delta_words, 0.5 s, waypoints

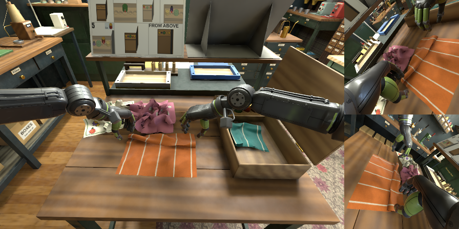R 81 435 411, -9 100 3, -91 -10 40, 36, tips 15 21 124, 21 72 125, 4 73 125, -12 73 122, -28 75 109. L -170 439 409, 0 100 -4, -52 -4 -85, 36, tips 15 -21 124, 21 -72 125, 4 -72 125, -13 -73 122, -27 -75 109. Base. Head 0 40. Camera 538, 1 65 76, 100 -1 0

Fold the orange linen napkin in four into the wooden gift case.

R left 13 down 17 near 77 tipnear 3 cw 22 tipright 4 close 1t500500500i500501500m501500501r500500500l500500500 L down 14 near 58 tipaway 3 cw 16 close 1t500500500i500500500m500499500r500500500l500500500 B500500500
